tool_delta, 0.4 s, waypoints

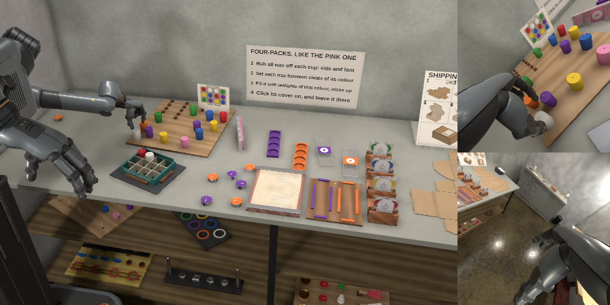R -324 506 634, 0 100 0, 98 0 -19, 96, tips 17 -13 122, 29 106 123, 6 107 125, -18 107 121. L -417 984 1603, 0 100 0, -51 0 -86, 26, tips 17 -17 124, 26 -75 125, 6 -44 75, -13 -40 66. Base. Camera 1883, -2 58 81, 100 3 0

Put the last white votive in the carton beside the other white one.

R500500500 L485498511500500492500t500500500i500500500m500500500r500500500 B500500500
